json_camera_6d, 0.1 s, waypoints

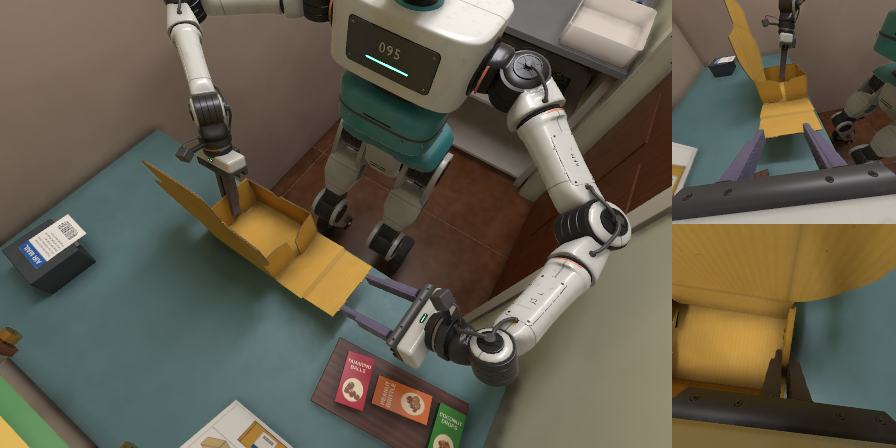R -263 -40 872, 1 76 65, -77 -41 49, 8. L 48 141 666, -67 -18 72, 62 -67 41, 70. Base. Camera 794, 6 -48 -88
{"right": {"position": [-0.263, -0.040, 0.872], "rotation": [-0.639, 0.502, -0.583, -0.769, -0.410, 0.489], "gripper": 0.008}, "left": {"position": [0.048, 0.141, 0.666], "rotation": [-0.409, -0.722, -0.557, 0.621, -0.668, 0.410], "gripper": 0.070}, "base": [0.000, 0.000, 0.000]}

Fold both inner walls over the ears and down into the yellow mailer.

{"right": {"position": [-0.264, -0.038, 0.875], "rotation": [-0.640, 0.501, -0.582, -0.768, -0.412, 0.490], "gripper": 0.001}, "left": {"position": [0.048, 0.145, 0.669], "rotation": [-0.417, -0.719, -0.556, 0.618, -0.673, 0.406], "gripper": 0.070}, "base": [0.000, 0.000, 0.000]}
